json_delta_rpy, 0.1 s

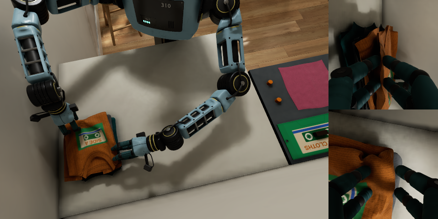R 595 -224 78, 17 -8 -98, -76 -64 -8, 33, tips 19 -24 131, 19 24 131, -19 24 131, -19 -25 131. L 652 -12 76, 46 -85 -26, 13 -22 97, 0, tips 19 5 132, 19 -11 133, -19 -10 132, -19 6 133. Base. Camera 675 207 754, -33 -13 -93, -28 96 -4

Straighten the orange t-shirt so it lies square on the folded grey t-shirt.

{"right": {"position": {"x": 0.1, "y": 0.1, "z": -1.0}, "grip": 0.22, "thumb": {"thumb_x": 0.0, "thumb_y": 1.8, "thumb_z": 0.0}, "index": {"index_x": 0.0, "index_y": -1.9, "index_z": 0.0}, "middle": {"middle_x": 0.0, "middle_y": -1.9, "middle_z": 0.0}, "ring": {"ring_x": 0.0, "ring_y": 1.9, "ring_z": 0.0}}}
